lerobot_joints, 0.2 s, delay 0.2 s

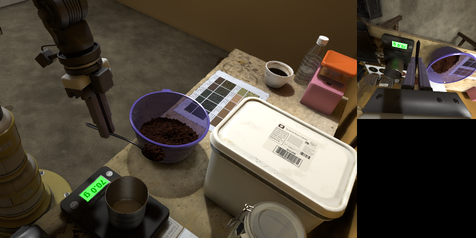R joints -3 20 27 92 5 24 -9, 498 34 128, 29 5 -96, -14 99 1, 7. Camera 792 -254 558, -32 65 -68, 82 55 14
{"j1.pos": -3.0, "j2.pos": 20.4, "j3.pos": 26.5, "j4.pos": 92.5, "j5.pos": 4.9, "j6.pos": 23.8, "j7.pos": -9.3, "grip.pos": 8}

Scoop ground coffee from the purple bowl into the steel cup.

{"j1.pos": 4.8, "j2.pos": 21.7, "j3.pos": 25.8, "j4.pos": 90.3, "j5.pos": 5.4, "j6.pos": 26.4, "j7.pos": -16.8, "grip.pos": 0}
